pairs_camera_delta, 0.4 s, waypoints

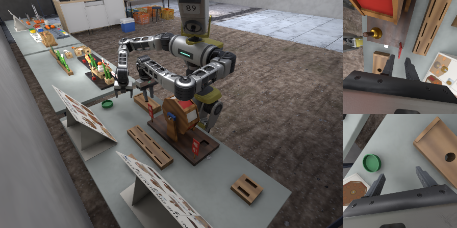R -320 -124 1251, -16 56 81, 98 1 19, 83. L -127 -96 1049, 5 78 63, -77 43 -48, 29. Base. Camera 800, -1 -78 -63

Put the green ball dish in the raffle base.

R: position x=-21 y=+18 z=-1 rotation rx=-1.5 ry=+14.9 rz=+28.8 grip=+9 | L: position x=+0 y=+0 z=+0 | base forward=+0 left=+0 turn_left=+0.0
